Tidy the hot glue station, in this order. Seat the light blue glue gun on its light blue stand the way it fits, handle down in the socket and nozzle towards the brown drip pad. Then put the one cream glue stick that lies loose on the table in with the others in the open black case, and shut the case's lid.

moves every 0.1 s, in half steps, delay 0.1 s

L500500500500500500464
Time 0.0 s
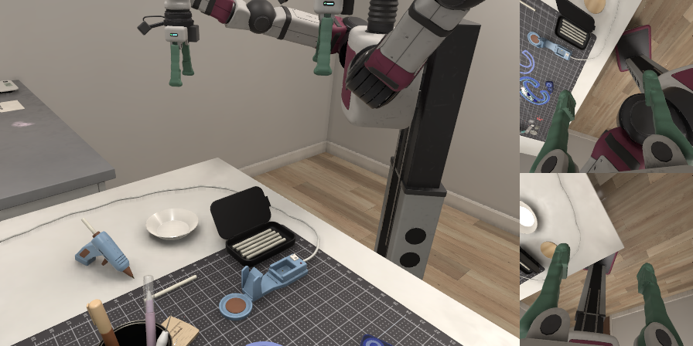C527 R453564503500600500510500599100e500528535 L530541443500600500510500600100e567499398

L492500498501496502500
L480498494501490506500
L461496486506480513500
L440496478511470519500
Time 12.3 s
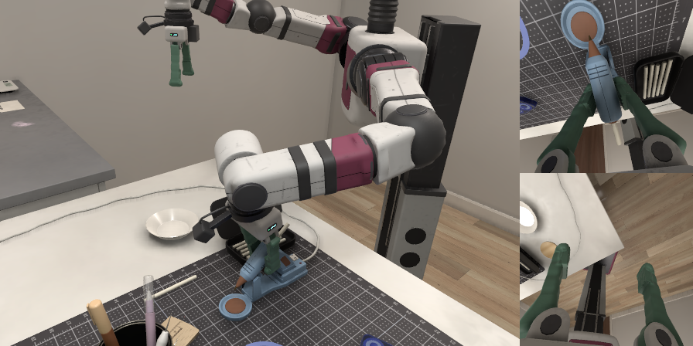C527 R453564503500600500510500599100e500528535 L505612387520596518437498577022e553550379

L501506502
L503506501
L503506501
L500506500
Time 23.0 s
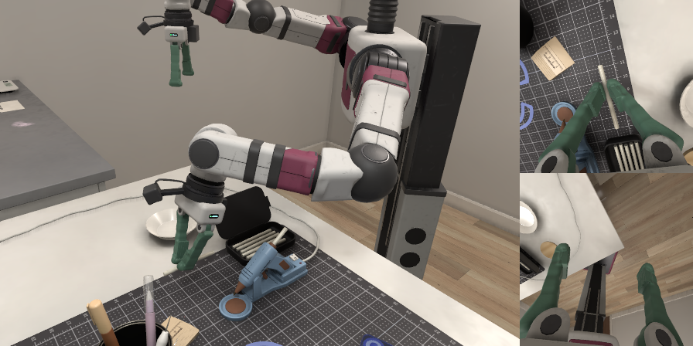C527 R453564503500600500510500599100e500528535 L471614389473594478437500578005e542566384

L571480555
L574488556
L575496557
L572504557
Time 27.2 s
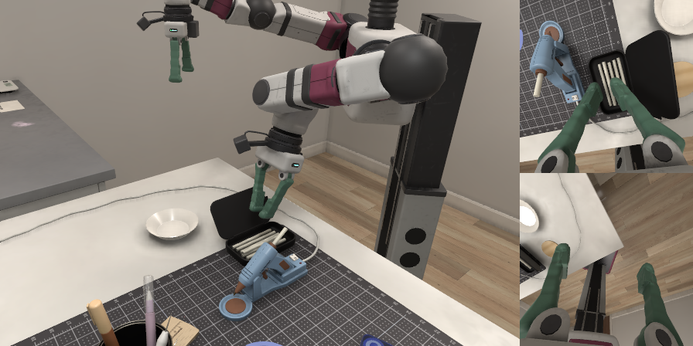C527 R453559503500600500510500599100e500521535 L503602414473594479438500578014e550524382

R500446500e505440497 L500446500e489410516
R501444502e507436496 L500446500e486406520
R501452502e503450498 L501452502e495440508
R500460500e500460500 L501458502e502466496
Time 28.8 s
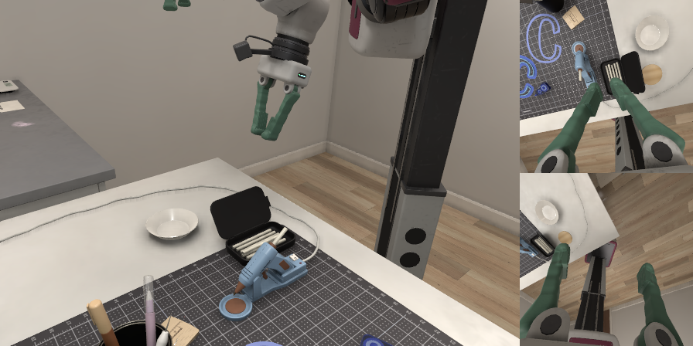C527 R453520503500600500510500599100e501483535 L503563414473594479438500578014e548482385

R500484500e497490502 L500484500e507510489
R500494500 Le501500497
L500498500
hold
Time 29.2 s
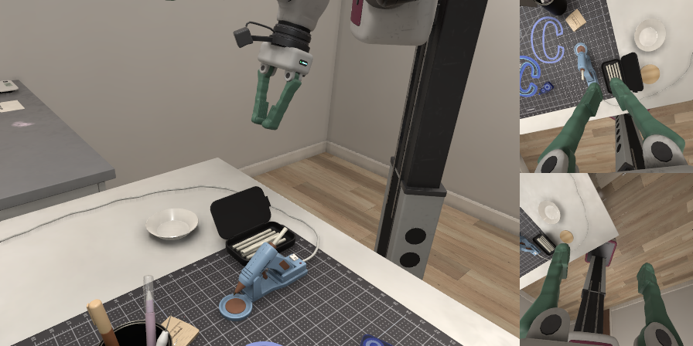C527 R453516503500600500510500599100e500480535 L503560414473594479438500579014e550483382

hold
L501498502
L500498500500498500492
L493500500502492503500
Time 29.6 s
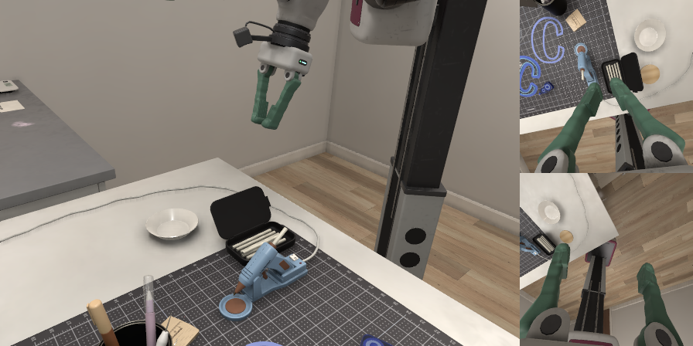C527 R452516503500600500510500599100e500480535 L503559414473594479438500578014e550482382

L486504499504484510500
L477508497507472515500
L470510497509462518500
L467516499510456517500
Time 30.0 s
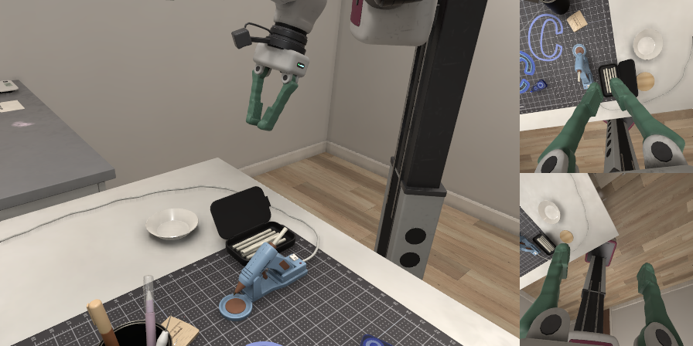C527 R453516503500600500510500599100e500480535 L500560414470593478429493570010e551491380

L468522501512454516500
L472528503511452514500
L473532505512452512500
L476538510514452508500
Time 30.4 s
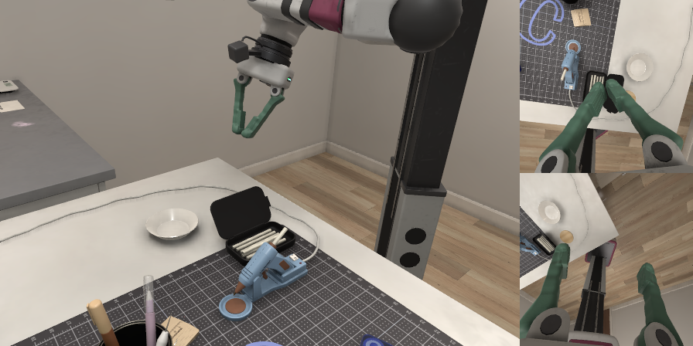C527 R453516503500600500510500599100e500480535 L493565414467591475411479540002e549514381

L479544515515452505500
L480548521515452502500
L483554527518452498500
L485560533517452494500
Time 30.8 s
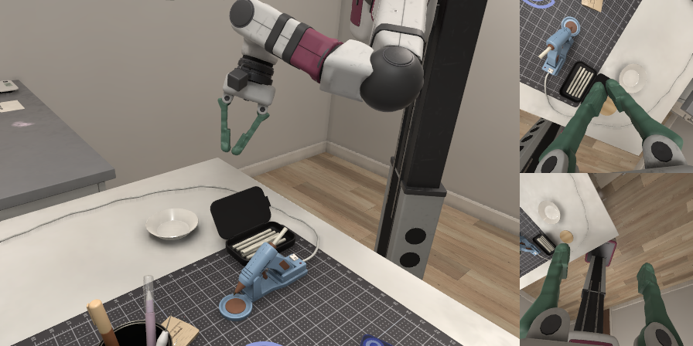C527 R453516503500600500510500599100e500480535 L488575417473593475404473501002e545535390

L487564541517452490500
L491568550517454485500
L493570558516456483500
L496572566515460479500
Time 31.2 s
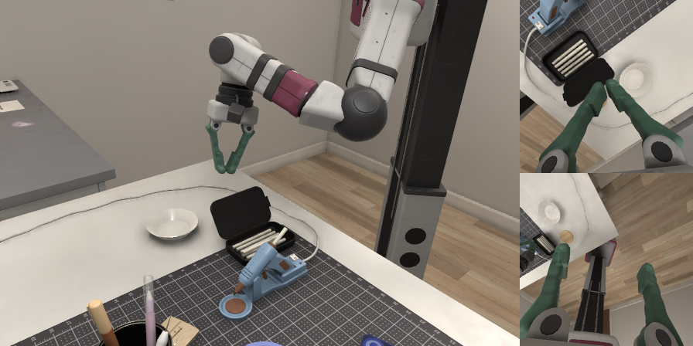C527 R453516503500600500510500599100e500480535 L485590425490598481409483463002e540552405

L497568565513466478500
L500550549509476485500
L500530535508484490500
L500514516504492495500
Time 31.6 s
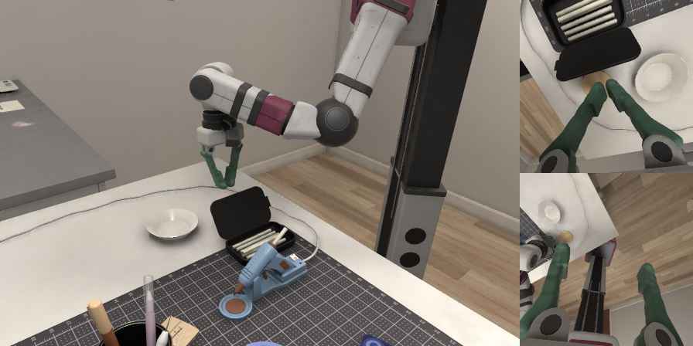C527 R452516503500600500510500599100e500480535 L484604439509599490420501440002e534560421

hold
hold
hold
L502506496
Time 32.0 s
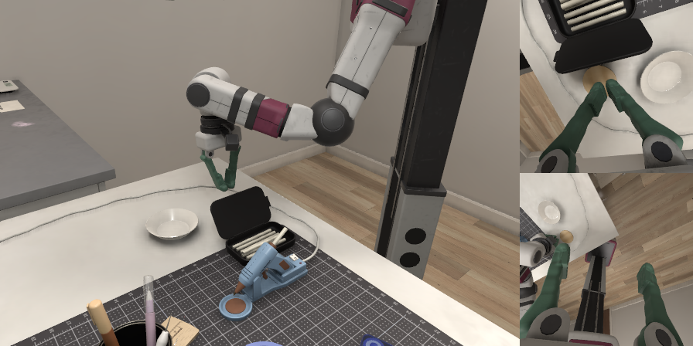C527 R453516503500600500510500599100e500480535 L484606441512599492423504437002e533561423

L505514492
L511520487500502500500
L515522482
L517514478
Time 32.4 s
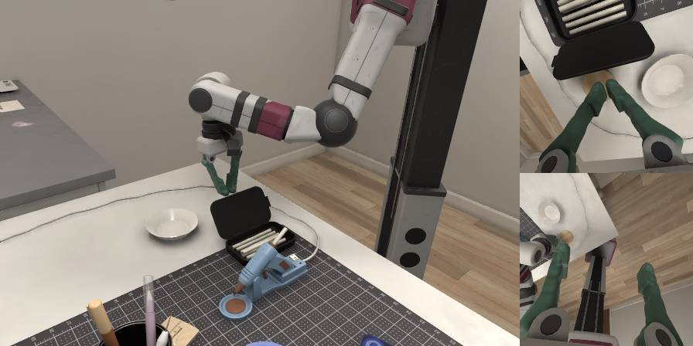C527 R452516503500600500510500599100e500480535 L485609439512599492422504437002e535561422

L519504477
L520494476
L522486475
L524482471
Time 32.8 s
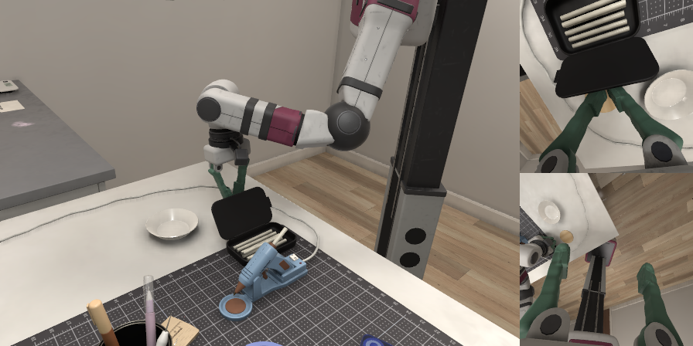C527 R453516503500600500510500599100e500480535 L489610434511599492422504437002e539560418

L525480468
L526484465500500500500
L527492464
L530500465
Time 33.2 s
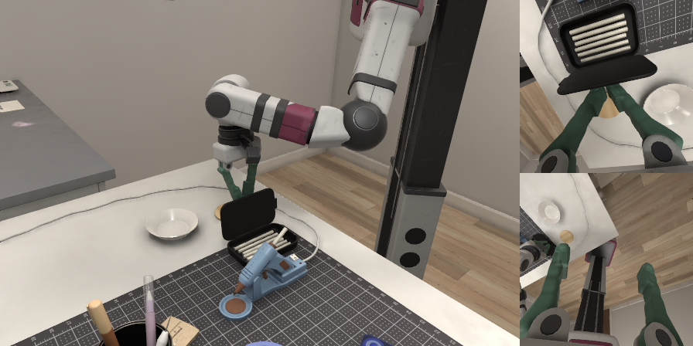C527 R452516503500600500510500599100e500480535 L495606427511599492422503438002e544557409

L530506465
L527512467
L525518468
L523524472
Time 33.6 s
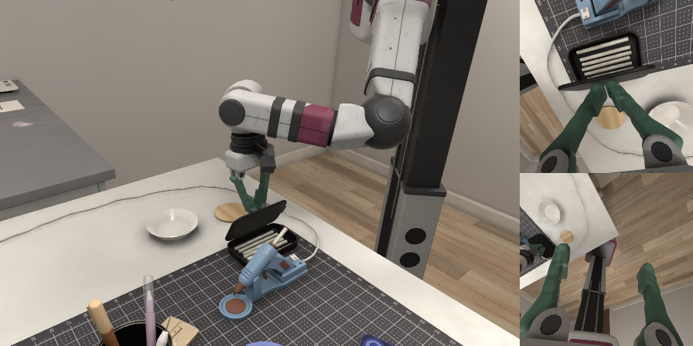C527 R453516503500600500510500599100e500480535 L501607419511599492422504437002e551553403

L518528475
L515528482
L511526487
L507524493
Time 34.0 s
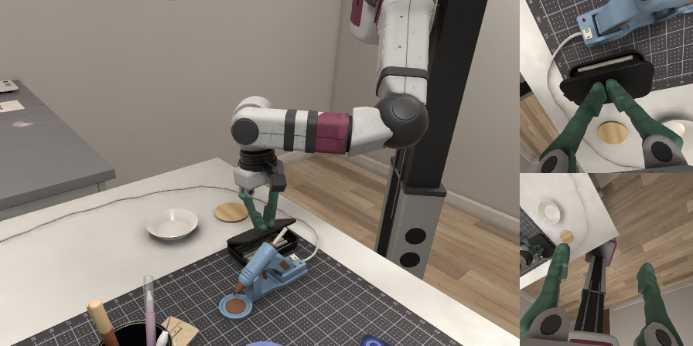C527 R453516503500600500510500599100e500480535 L505613414511599492422504438002e556552401

L506522494
L502518496
L502516499
L500510500
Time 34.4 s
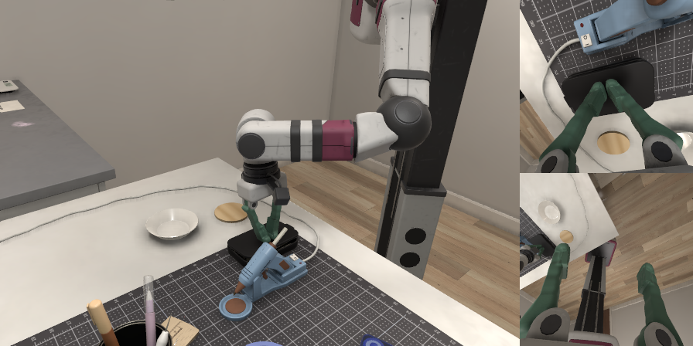C527 R453516503500600500510500599100e500480535 L507618412511599492422504437002e558553402

L502506499
hold
hold
hold
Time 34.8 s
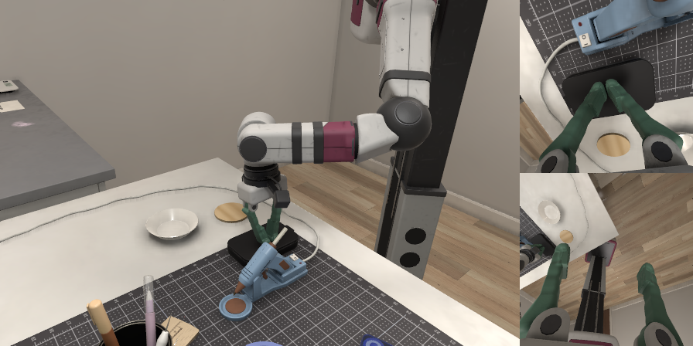C527 R453516503500600500510500599100e500480535 L507619412511599492422503438002e558553402

L502496499
L500482500
L498460501
L498442504500500500540
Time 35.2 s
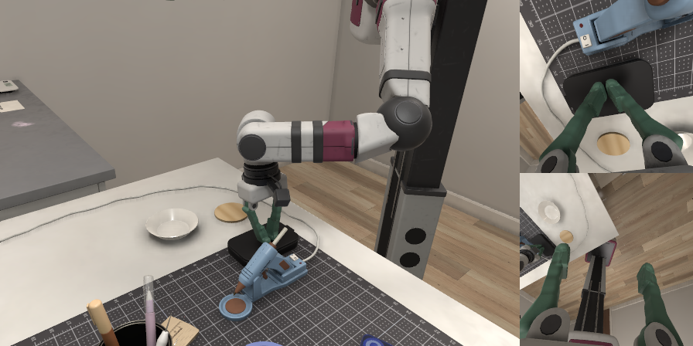C527 R452516503500600500510500599100e500480535 L507618412511599492422504437002e558553401

L498428504500500500540
L496418505500500500540
L495414503500500500540
L495418503499500498540
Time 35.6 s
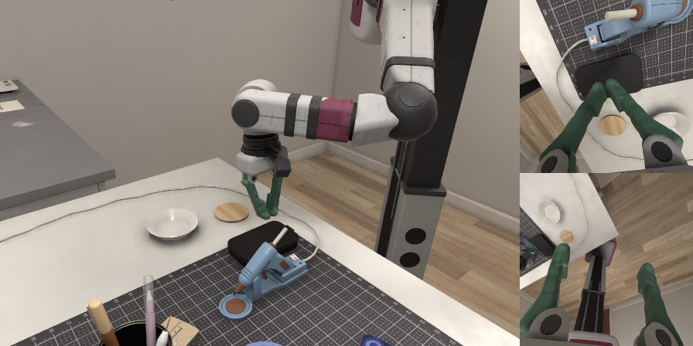C527 R453516503500600500510500599100e500480535 L506602413510599492422503438002e555545395

L497438502501500497540
L498458501502500499540
L500478500500500500538
hold
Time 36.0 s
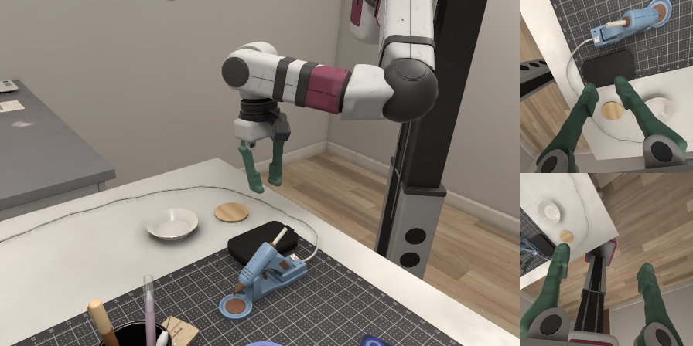C527 R452516503500600500510500599100e500480535 L505588413511599492422503438030e552536389

L501500502
hold
hold
hold
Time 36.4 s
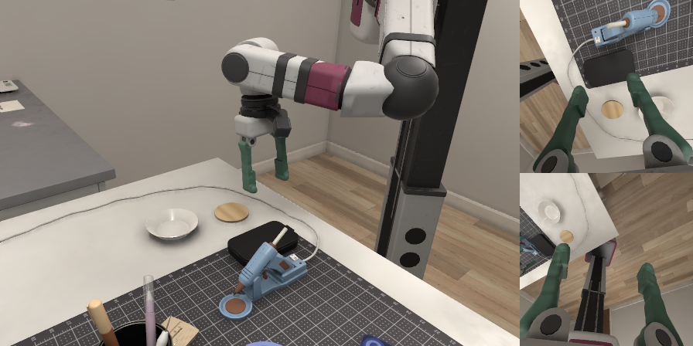C527 R453516503500600500510500599100e500480535 L505588413511599492422503438059e551536389

hold
hold
hold
hold
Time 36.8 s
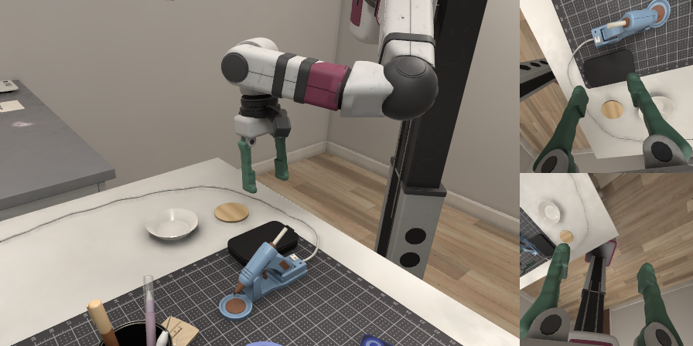C527 R453516503500600500510500599100e500480535 L505588413511599492422503438059e551536389

hold
hold
hold
hold
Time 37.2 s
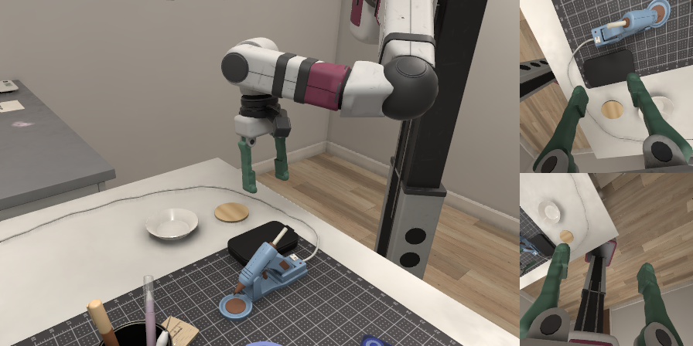C527 R453516503500600500510500599100e500480535 L505588413511599492422503438059e551536389

done
